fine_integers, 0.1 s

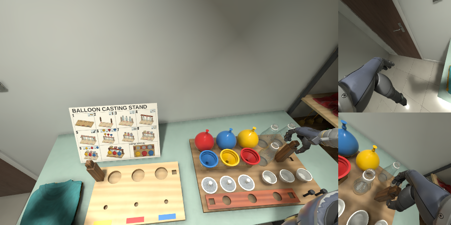R 418 -631 956, 0 0 -100, 100 -6 0, 51, tips 15 14 124, 24 79 125, 6 79 125, -10 40 66, -21 39 60. L 162 682 1245, 0 0 -100, -60 -80 0, 96, tips 15 12 123, 21 -106 124, 4 -106 125, -13 -107 122, -28 -104 102. Base. Camera 114 -11 1546, 71 -9 -70, -13 -99 0
41835,-63094,95604,22839,21547,-3,5051,1529,1377,12444,2361,7927,12519,596,7929,12535,-973,4046,6594,-2105,3886,5957,16167,68221,124548,29754,-9940,9,9600,1507,1198,12309,2108,-10565,12424,400,-10619,12530,-1252,-10691,12154,-2812,-10437,10222,0,0,0

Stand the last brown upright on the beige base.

41848,-63102,93821,22828,21524,4,5061,1543,1384,12446,2353,7953,12516,592,7957,12531,-975,4040,6510,-2080,3879,5962,16152,68210,124531,29750,-9938,9,9600,1507,1198,12309,2108,-10565,12424,400,-10619,12530,-1252,-10691,12154,-2812,-10437,10222,4,0,0
